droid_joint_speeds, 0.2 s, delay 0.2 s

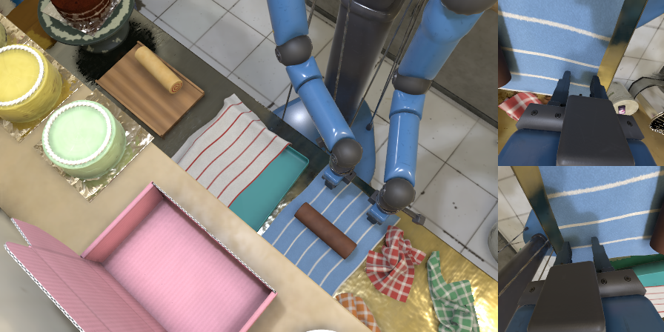R joints -55 17 74 0 -91 -23, 341 161 837, 0 0 -100, 98 -20 0, 40. L joints 19 -8 103 0 -95 -121, 371 318 835, 0 0 -100, -98 20 0, 40. Torso joints 766. Base. Camera 769 198 2078, -25 -22 -94, -53 85 -5

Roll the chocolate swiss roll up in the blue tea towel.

[0.00, 0.01, -0.06, 0.00, 0.05, 0.00, 0.57, 0.00, 0.01, -0.05, 0.00, 0.04, 0.00, 0.57, 0.000, 0.000, 0.000, 0.00]
